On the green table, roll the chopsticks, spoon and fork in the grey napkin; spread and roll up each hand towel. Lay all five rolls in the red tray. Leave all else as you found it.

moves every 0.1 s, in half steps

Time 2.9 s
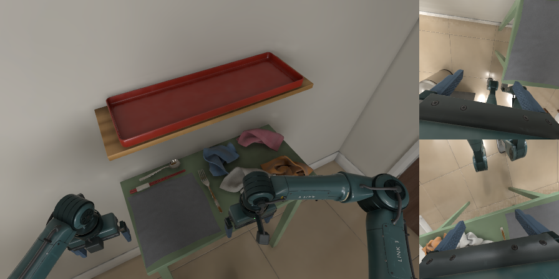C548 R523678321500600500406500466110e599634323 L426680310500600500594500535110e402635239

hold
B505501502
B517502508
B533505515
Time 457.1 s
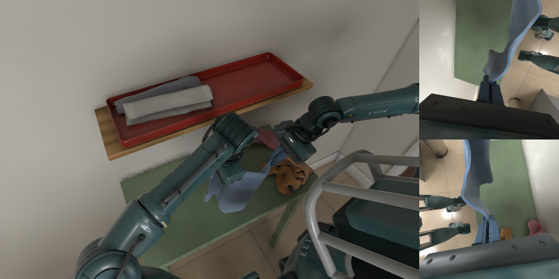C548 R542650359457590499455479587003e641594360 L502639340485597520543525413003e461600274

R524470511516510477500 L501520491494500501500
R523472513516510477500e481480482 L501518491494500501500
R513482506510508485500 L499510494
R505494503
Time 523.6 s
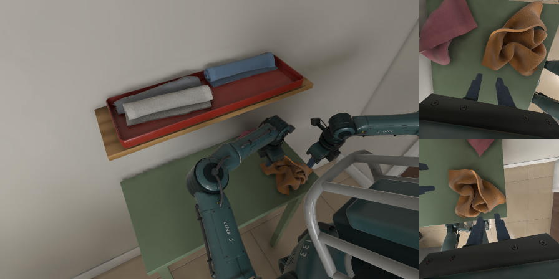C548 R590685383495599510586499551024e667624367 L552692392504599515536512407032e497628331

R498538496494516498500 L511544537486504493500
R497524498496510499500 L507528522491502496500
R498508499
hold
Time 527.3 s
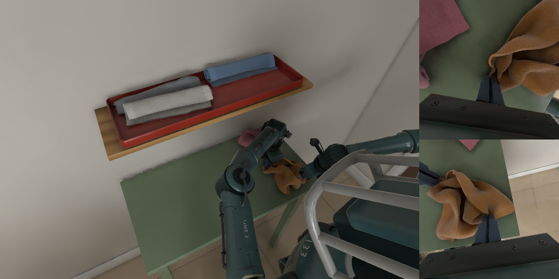C548 R589708385486595528590500544003e670637369 L555710398501600499534498406004e513643337

hold
R499464502493490493504 L497466486507500500497
R499430502486478485500 L495428472517500500500
R494426498486472488500 L491420467517500500500e439422475
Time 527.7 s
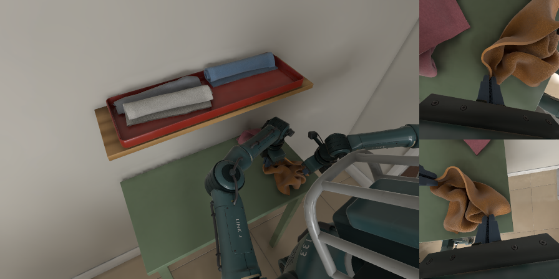C548 R589699385489597520585498553003e670635369 L554700394501600507534506406003e507636335

R495442497488474492500 L492438466512500501504
R497450498491474496500 L491450467511500502500
R495452497491474496500 L491450467511500502500
R495452497492474494500e493478500 L491450467511500502500
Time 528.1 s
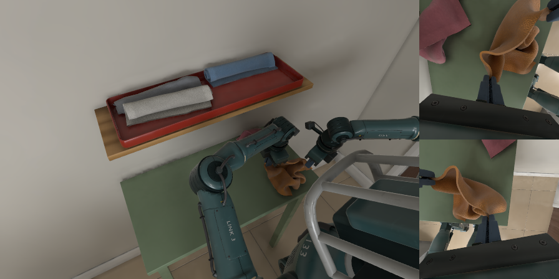C548 R588689384489599512574500567003e669631368 L553690387499599514534513407003e498624330

R495454497492474494500e490476500 L490450469511500502500
R490454493495474497500e487476501 L482450466507500500500
R485454490501472498500 L476450461504498501500
R482452488503470499500 L472452459
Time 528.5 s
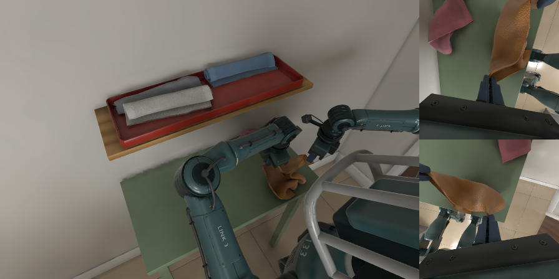C548 R585677383490599507557500582003e666626369 L548678379498598520535520408003e490616323

R481452489503470499500 L472452459502498501500
R481454489503470499500 L473450462503498502500e468466461
R479454488503470499500 L471450461503498502500e472466459
R479454488503470499500 L472450459502498501500e471470458
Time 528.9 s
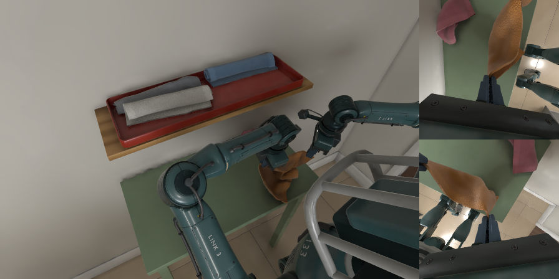C548 R581667380489599507538498593003e662621369 L542667370497597522535522409003e483609315

R479454488504470498500 L471452461502496501500
R472456484505470496500 L464458461502496501500
R463460480507470497500 L458462462500496500500
R457464478507470497500 L454462461
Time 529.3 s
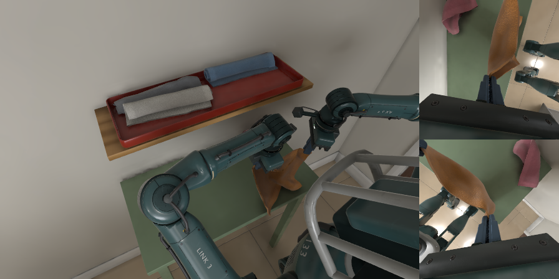C548 R575659377490599508518494598003e656615370 L535659363496597523538523410003e476605306

R457464478508470498500 L456462462500496500500
R460462477509470497500e458464498 L456462462500496500500e469488450
R460462477509472497500 L454464461499496502500
R457462478508472498500 L454464461499496502500
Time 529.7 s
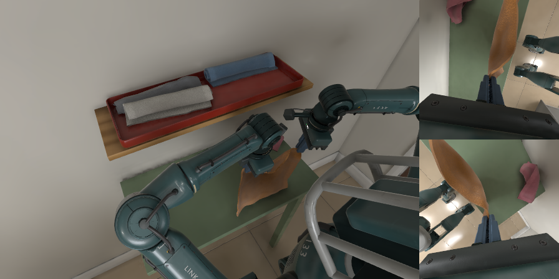C548 R565650371490599513494487599003e647608370 L524650353495597523540523411003e468603295

R457466478507470497500 L456464462499496502500
R455472477508472496500 L453472463
R452480474508476496500 L447480464499498502500
R448484474508476496500 L446486466e469510450
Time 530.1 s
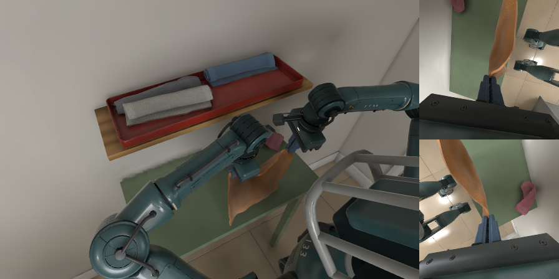C548 R555644366490598516474482595003e636603370 L513644345494597522541523412003e461604286

R448486474508476496500 L446486466499498502500e472510449
R449484475509476497500 L447484464499496502500e473514450
R454486476509478497500 L450486466e477516455
R471492485505486496500 L468492480
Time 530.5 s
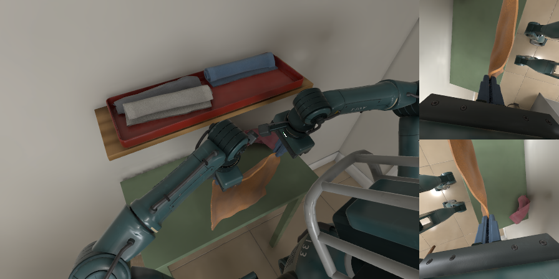C548 R544641360490597520458477588003e624599368 L502641338493597522543523412003e456607275

R489496495
hold
hold
hold
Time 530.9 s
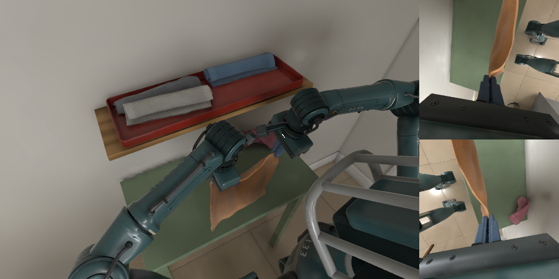C548 R544641360490597520457478588003e622598368 L502641338493597522543523412003e455608274

hold
hold
hold
hold
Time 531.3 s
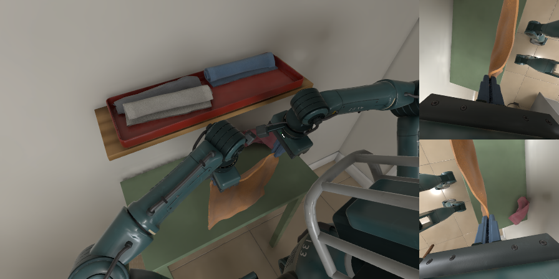C548 R544641360490597520457478588003e622598368 L502641338493597522543523412003e455608274

hold
hold
hold
hold
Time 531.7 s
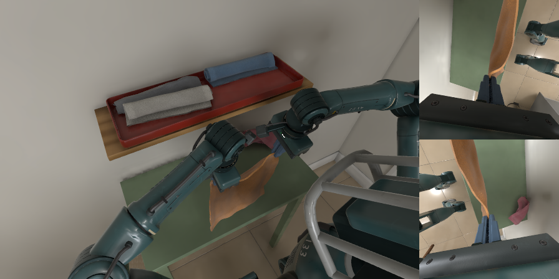C548 R544641360490597520457478588003e622598368 L502641338493597522543523412003e455608274

hold
hold
hold
hold
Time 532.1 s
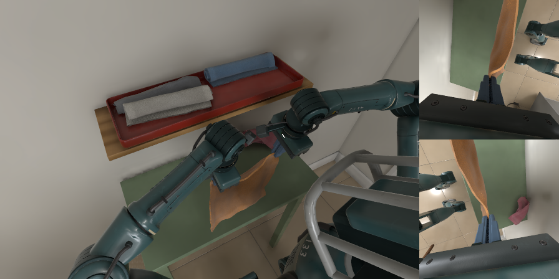C548 R544641360490597520457478588003e622598368 L502641338493597522543523412003e455608274

hold
hold
hold
hold
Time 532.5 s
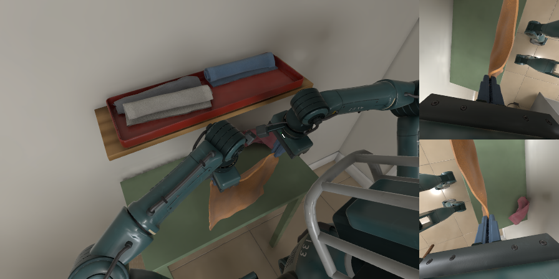C548 R544641360490597520457478588003e622598368 L502641338493597522543523412003e455608274

hold
R506514499 L501512496499498502500
R510528500 L500526493496498502500
R512534501497500501500e513508506 L498532492496500502500
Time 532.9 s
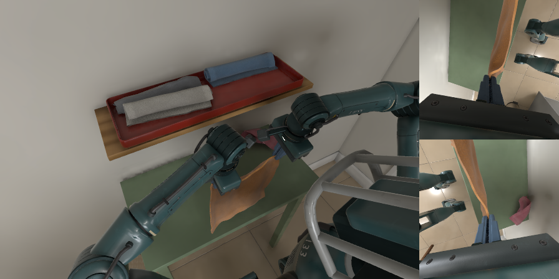C548 R545644360490597520457478588003e623599369 L502644337492598521543522412003e455608274

R509534501 L497532493496500502500
R503538507 L496538502499498502500
R494544515503498499500 L491544516503498502500
R487542525506500502500 L487542525507500505500
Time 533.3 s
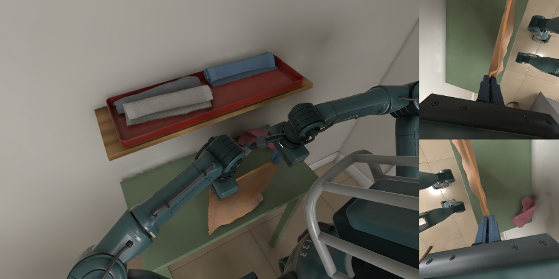C548 R545653362490597520457477587003e624602371 L500653339490597520543523413003e453611275

R485536529509500504500 L485536529508500506500
R484532530510500507500 L484534530509500504500e497508505
R484532530510500507500 L484532530511500505500
R486532531511500505500 L484532530511500505500
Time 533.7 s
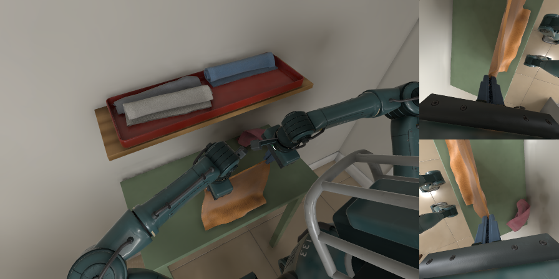C548 R542661369486595527459470586003e623605373 L497661346486595527542531414003e452614277

R486534531509498504500 L486534531511500505500
R482536534508498503500 L482536534509500504500
R481538535508500503500 L482538534507500505500
R482538536507500505500 L482540536505500503500
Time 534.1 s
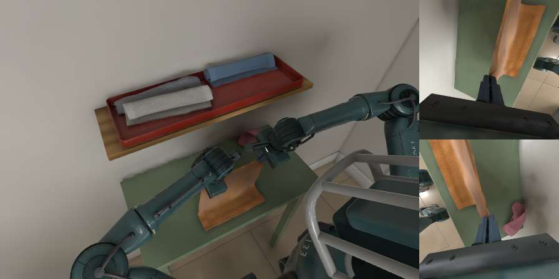C548 R538669376484593533459464584003e621608376 L493669353484593532541536416003e451617279

R482540536505500503500e489514509 L482540536505500503500
R482540536505500503500 L482540536505500503500
R482540536506500502500 L481540535506500502500
R484540538506500502500 L482540536506500502500
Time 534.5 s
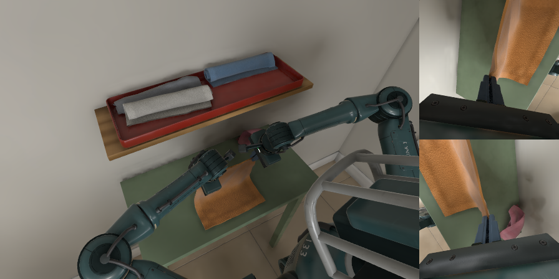C548 R535676383483592536459460582003e618612378 L490676360483592535540539417003e450621284

R482540536505500503500 L480540537505500503500
R481542538 L481542538e504514522
R480542540498500499500 L480544540500500500500e506514526
R480544540497500498500 L480544540497500498500
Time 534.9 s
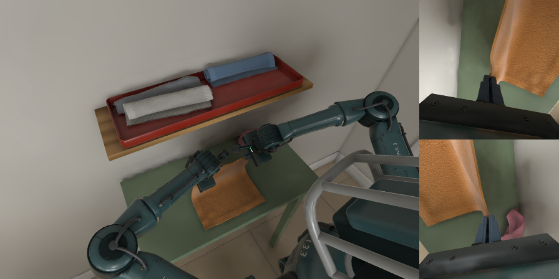C548 R530687393482592536460460582003e614618380 L485687369482591536540541418003e451625289

R480544540496500499500 L478544539497500498500
R479544541496500499500 L480544540497500498500
R481542542497500498500 L480544540497500498500
R483540535493500495500 L481540535492500497500
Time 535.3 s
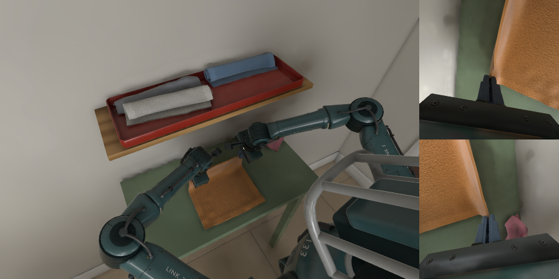C548 R526696402484593533459463584003e609625383 L481696378484593533541537416003e452630295

R485536529489500495500 L484536530489500495500
R485534529487500494500 L486532527487500494500
R487534530487500494500 L486532527487500494500
R488532528486500493500 L486532527486500493500
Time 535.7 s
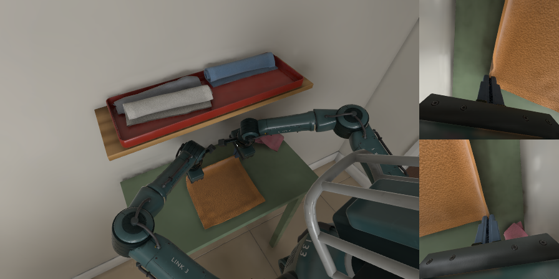C548 R523704408488596524458474587003e603633384 L478704384488597523542526413003e455635302

R487530525487500494500 L487532525487500494500
R491520516492500497500 L491520516492500497500
hold
hold
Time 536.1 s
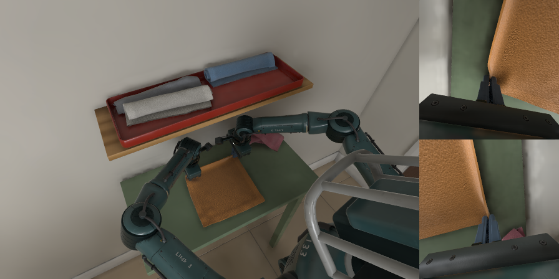C548 R521707410490598519457479588003e599637383 L477707387490598519543521412003e458639307

hold
hold
hold
R499500502500500500513 L499500502500500500513
R498500503 L498500503
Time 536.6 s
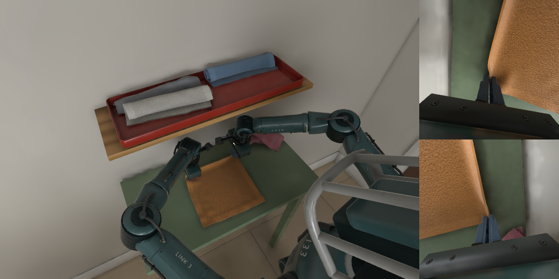C548 R521707411490598519457479588007e599637383 L477707387490598519543521412009e458639307

R497502505 L498500506
R497502508500500500506 L497500508500500500506e507492507
R492500519502500501500 L490500518502500501500e509494508
R486494527506500502508 L486494527506500502508
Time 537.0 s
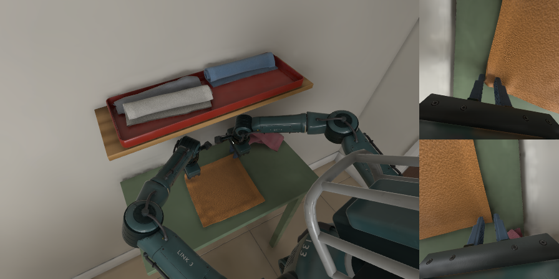C548 R520707413490598519457478588022e598638383 L476707389490598519543522412022e459638308

R489474519508500503500 L492476519508500503500
R499456497 L500456500
R512458457497502501500 L518458464498502499500
R521474423492504497500e527462499 L534474433492504497500
